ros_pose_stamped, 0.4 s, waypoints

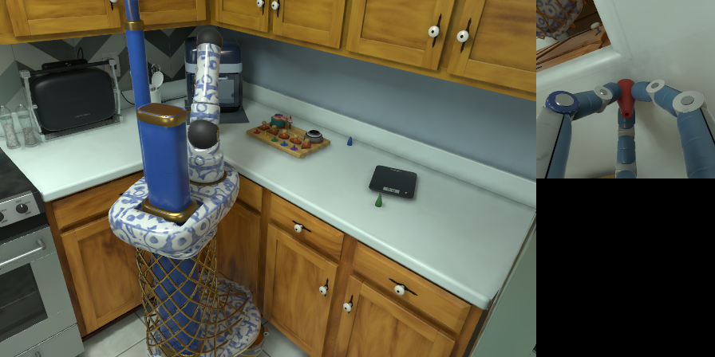R 431 229 42, 1 -1 -100, 95 31 0, 14, tips 0 -13 146, 13 8 146, -14 9 146. Base. Camera -1049 -700 795, 81 32 -50, 40 -92 4
pose: {position: {x: 0.4306, y: 0.2287, z: 0.0421}, orientation: {x: 0.586, y: 0.810, z: -0.001, w: 0.005}}
gripper: {position: 0.0142}
thumb: {thumb_x: 0.0000, thumb_y: -0.0134, thumb_z: 0.1464}
index: {index_x: 0.0131, index_y: 0.0077, index_z: 0.1460}
middle: {middle_x: -0.0140, middle_y: 0.0092, middle_z: 0.1463}
base: {forward: 0.0000, left: 0.0000, turn_left: 0.000}

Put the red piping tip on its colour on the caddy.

pose: {position: {x: 0.4691, y: 0.1764, z: 0.0782}, orientation: {x: 0.586, y: 0.810, z: -0.001, w: 0.005}}
gripper: {position: 0.0004}
thumb: {thumb_x: 0.0000, thumb_y: -0.0067, thumb_z: 0.1433}
index: {index_x: 0.0073, index_y: 0.0046, index_z: 0.1429}
middle: {middle_x: -0.0063, middle_y: 0.0031, middle_z: 0.1425}
